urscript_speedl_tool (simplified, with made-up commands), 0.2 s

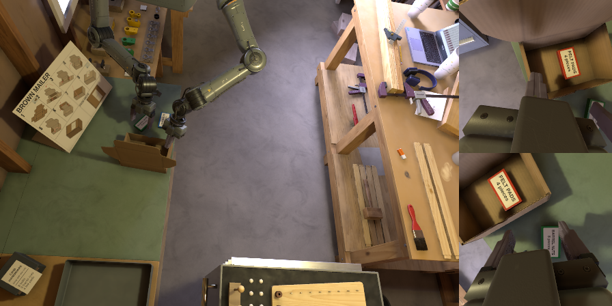R -232 1274 747, -17 92 -36, -90 1 45, 80. L -96 1252 624, -28 84 -46, -85 0 53, 0. Base. Camera 2238, 13 89 43, 99 -15 0

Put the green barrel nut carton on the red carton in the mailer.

right: speedl(in_tool([-0.148, 0.093, -0.009, -0.18, -0.12, 0.43]), a=5)
right: rq_move(39)
left: speedl(in_tool([0.000, 0.000, 0.000, 0.00, 0.00, 0.00]), a=5)
left: rq_move(254)
set_base([0.000, 0.000, 0.00])
